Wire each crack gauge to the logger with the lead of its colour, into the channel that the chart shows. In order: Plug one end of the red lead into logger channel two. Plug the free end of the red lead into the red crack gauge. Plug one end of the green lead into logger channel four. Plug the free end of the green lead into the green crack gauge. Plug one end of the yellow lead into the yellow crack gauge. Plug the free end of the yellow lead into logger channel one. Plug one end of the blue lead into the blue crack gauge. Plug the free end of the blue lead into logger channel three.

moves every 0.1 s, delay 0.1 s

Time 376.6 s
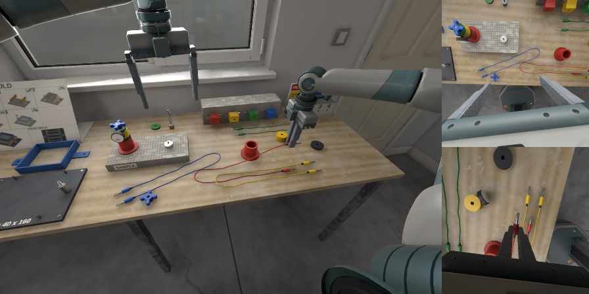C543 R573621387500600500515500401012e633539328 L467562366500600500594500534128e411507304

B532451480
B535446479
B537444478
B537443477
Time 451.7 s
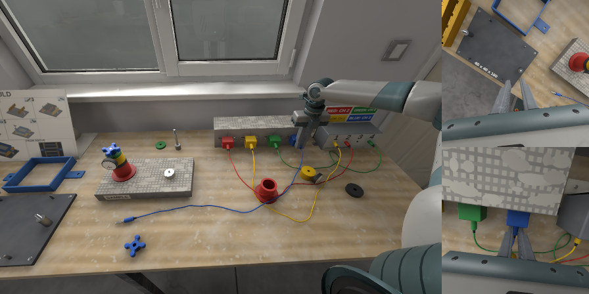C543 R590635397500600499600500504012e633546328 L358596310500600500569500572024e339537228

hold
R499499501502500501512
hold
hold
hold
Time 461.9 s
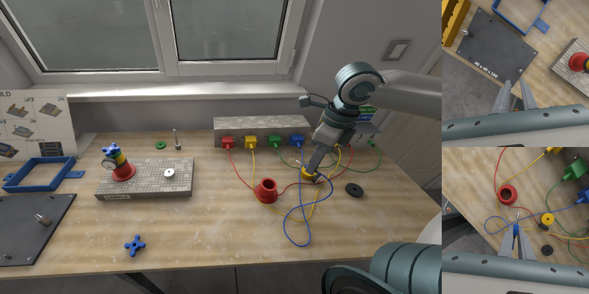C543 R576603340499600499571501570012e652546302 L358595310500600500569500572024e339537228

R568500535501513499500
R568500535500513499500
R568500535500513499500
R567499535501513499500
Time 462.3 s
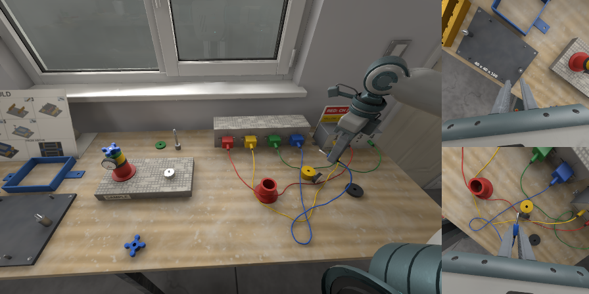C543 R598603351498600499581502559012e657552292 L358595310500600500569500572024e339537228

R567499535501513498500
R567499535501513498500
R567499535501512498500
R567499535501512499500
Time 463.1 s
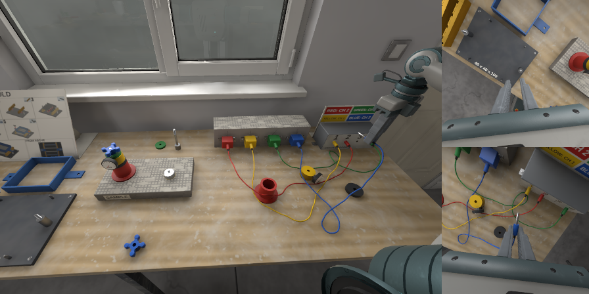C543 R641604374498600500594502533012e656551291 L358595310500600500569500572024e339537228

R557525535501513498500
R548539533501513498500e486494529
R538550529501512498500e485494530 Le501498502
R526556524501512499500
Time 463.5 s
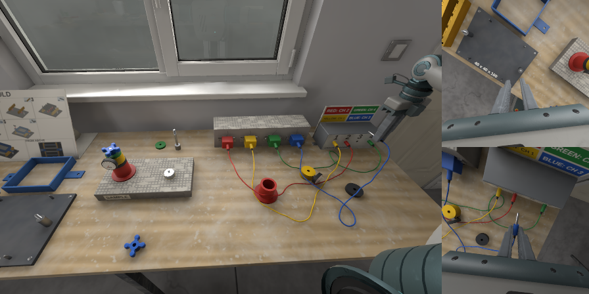C543 R658616384499600499598502519012e653550300 L358596310500600500569500572024e339537228

R515556519501512499500
R507546513501511499500
R503535508501508499500
R500520504501505499500
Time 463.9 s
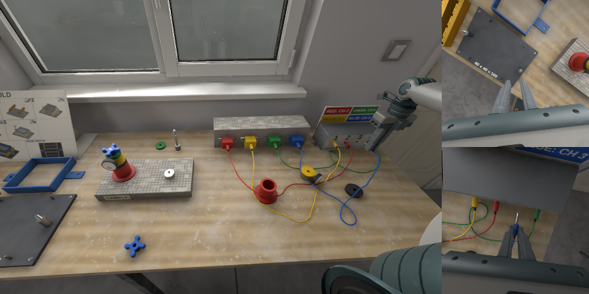C543 R662633389499600500600501507012e649551306 L358596310500600500569500572024e339537227

hold
hold
hold
hold
hold
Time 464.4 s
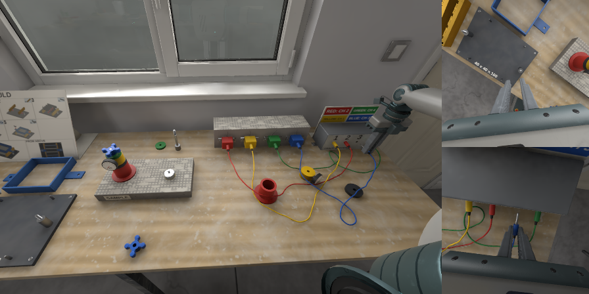C543 R662635390500600500600500504012e649551307 L358596310500600500569500572024e339537227

hold
R498498499
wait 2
R499498499
hold
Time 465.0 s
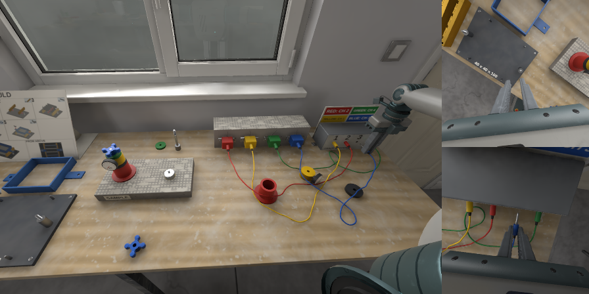C543 R661635390500600500600500505012e649551307 L358596310500600500569500572024e339537227

hold
R496498502
R494498504
R494499507
R496499508
R498499510
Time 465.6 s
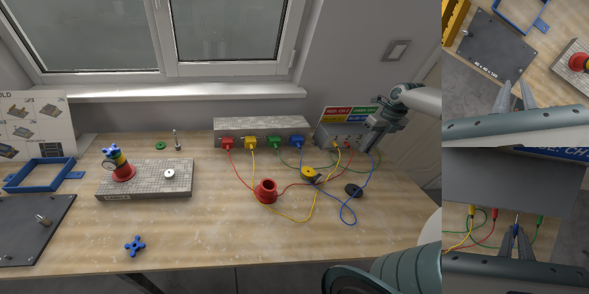C543 R660635392500600500600500505012e647551309 L358596310500600500569500572024e339537227

R499498512
R499498516e485496522 Le501500502
R498498520
R498498523
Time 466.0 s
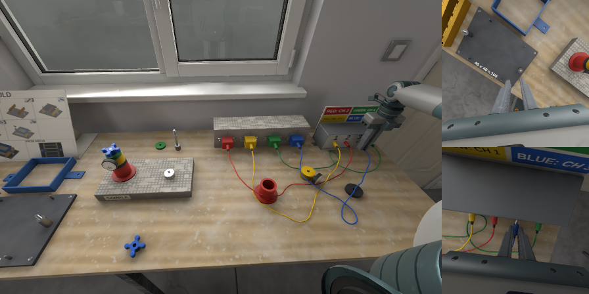C543 R659635397499600500600501504012e643550315 L358596310500600500569500572024e339537228

R498498524501500499500
R498498519
R499498512
R500498503
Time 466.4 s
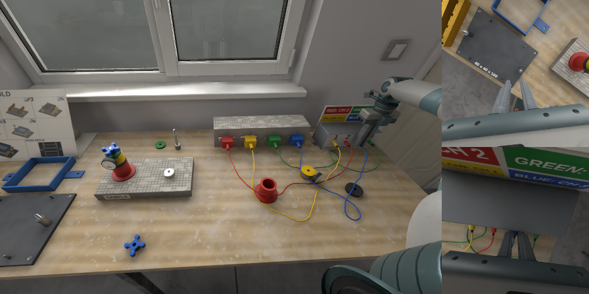C543 R659634402500600498600500505012e638550323 L358595310500600500569500572024e339536228

R500498497
R500498496
hold
R499498497
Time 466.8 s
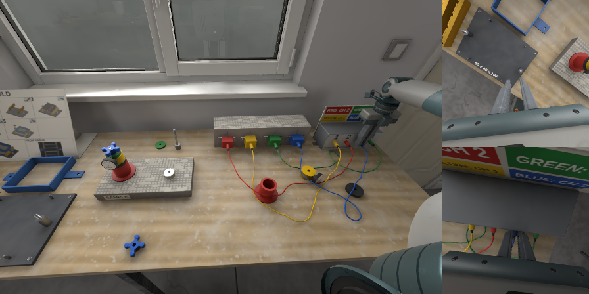C543 R659634400501600499600499504012e640549319 L358595310500600500569500572024e339536227

hold
hold
R499498498501500501512
hold
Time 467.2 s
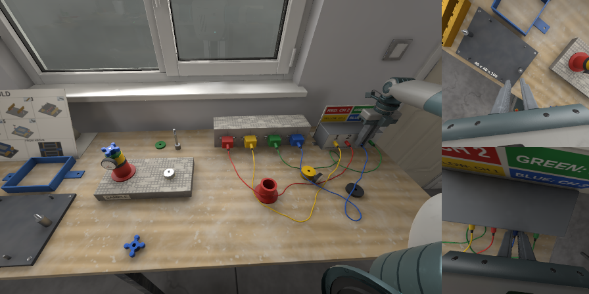C543 R659634400500600500600500504018e640549319 L358595310500600500569500572024e339536227

hold
hold
R500498498
R500491497
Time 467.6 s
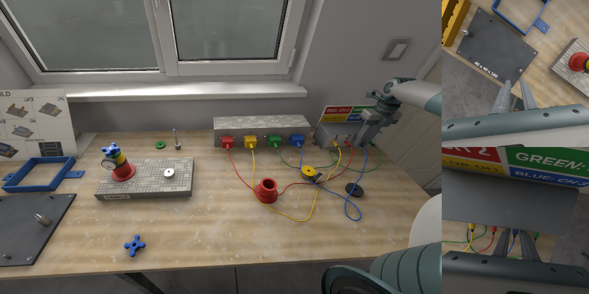C543 R659634400500600500600500504024e641550318 L358595310500600500569500572024e339536227

R500482495
R500472489
R500466481500500499536
R501463466
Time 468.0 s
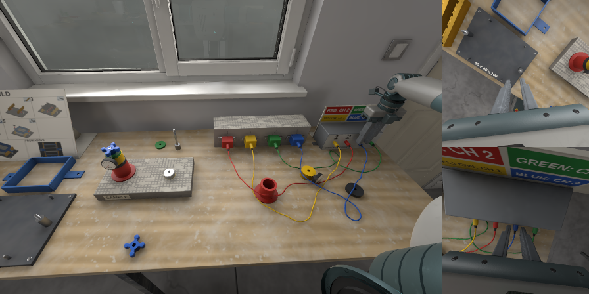C543 R660627398500600500600500504042e644548314 L358595310500600500569500572024e339536227

R501464453
R502470444
R502477444
R502485452
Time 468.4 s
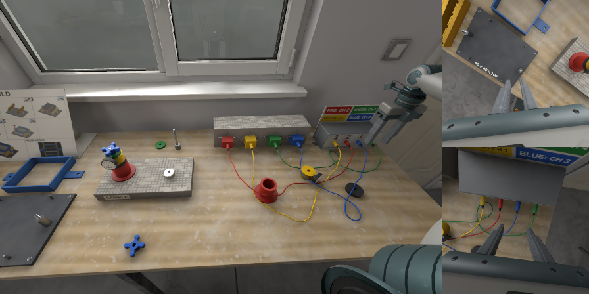C543 R660617382501600501600499504060e654551296 L358595310500600500569500572024e339536227

R501491464
R500496478499500501500
R500498489
hold
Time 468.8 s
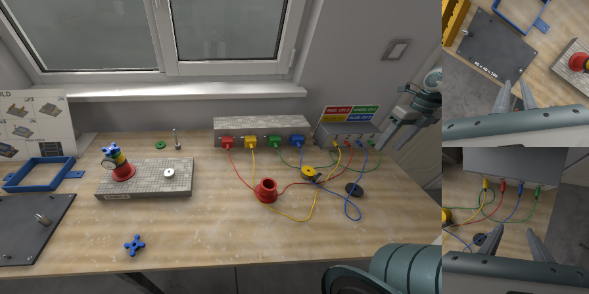C543 R660615373500600501600500504060e658554288 L358595310500600500569500572024e339536228

hold
hold
hold
hold
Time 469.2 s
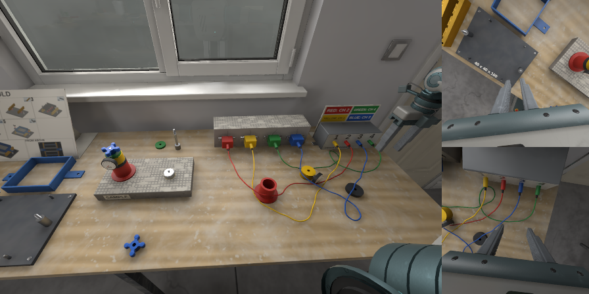C543 R660615373500600500600500504060e658554288 L358595310500600500569500572024e339536228

hold
hold
hold
hold
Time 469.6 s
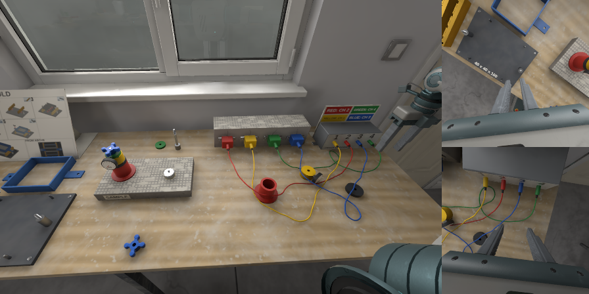C543 R660615373500600500600500504060e658554288 L358595310500600500569500572024e339536228

done
